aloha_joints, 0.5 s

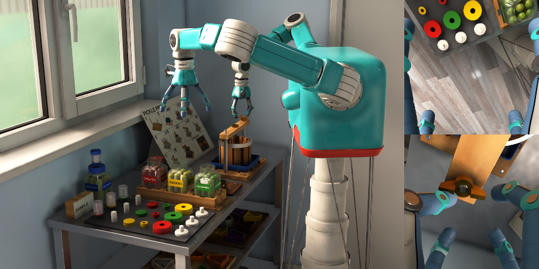R joints 14 115 -37 123 100 -58 66, 286 -503 206, 0 -2 -100, 74 -67 1, 49, tips 0 -28 122, 34 0 123, 0 34 123, -34 0 123. L joints 111 43 -90 86 -65 84 -27, 479 104 370, 0 0 -100, 0 -100 0, 126, tips 0 73 123, 73 0 123, 0 -73 123, -73 0 123. Torso joints 442. Base. Camera 346 1711 732, 5 -96 -27, -100 -5 -1
[1.936, 0.748, -1.574, 1.505, -1.131, 1.468, -0.478, 1.00, 0.000, 0.073, 0.123, 0.073, 0.000, 0.123, 0.000, -0.073, 0.123, -0.073, 0.000, 0.123, 0.238, 2.010, -0.642, 2.150, 1.737, -1.009, 1.155, 0.39, 0.000, -0.028, 0.122, 0.034, 0.000, 0.123, 0.000, 0.034, 0.123, -0.034, 0.000, 0.123, 0.442, 0.000, 0.000, 0.000]

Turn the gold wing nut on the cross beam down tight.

[1.936, 0.748, -1.574, 1.504, -1.131, 1.468, -0.479, 1.00, 0.000, 0.073, 0.123, 0.073, 0.000, 0.123, 0.000, -0.073, 0.123, -0.073, 0.000, 0.123, 0.291, 1.860, -0.572, 2.132, 1.659, -1.170, 1.187, 0.46, 0.000, -0.036, 0.124, 0.034, 0.000, 0.123, 0.000, 0.034, 0.123, -0.035, 0.000, 0.123, 0.442, 0.000, 0.000, -0.001]
